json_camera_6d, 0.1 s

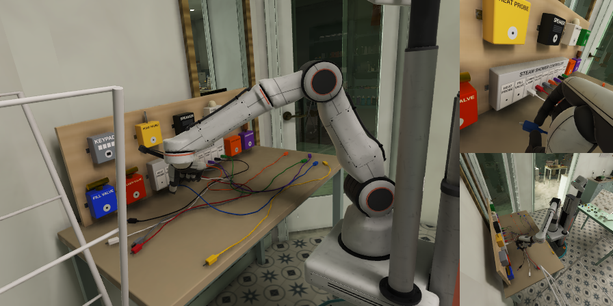R -194 125 1053, -26 80 54, 24 -49 84, 1, tips 24 50 154, 26 82 156, 9 64 88, -14 61 79, -31 60 72. Base. Camera 485, -10 -95 -30
{"arm": {"position": [-0.194, 0.125, 1.053], "rotation": [-0.934, -0.350, 0.068, 0.244, -0.488, 0.838], "gripper": 0.001, "thumb": [0.024, 0.050, 0.154], "index": [0.026, 0.082, 0.156], "middle": [0.009, 0.064, 0.088], "ring": [-0.014, 0.061, 0.079], "little": [-0.031, 0.060, 0.072]}, "base": [0.000, 0.000, 0.000]}

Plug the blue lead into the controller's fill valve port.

{"arm": {"position": [-0.184, 0.119, 1.081], "rotation": [-0.900, -0.392, 0.189, 0.383, -0.509, 0.771], "gripper": 0.000, "thumb": [0.026, 0.062, 0.149], "index": [0.028, 0.070, 0.150], "middle": [0.009, 0.064, 0.088], "ring": [-0.015, 0.061, 0.078], "little": [-0.031, 0.059, 0.072]}, "base": [0.000, 0.000, 0.000]}
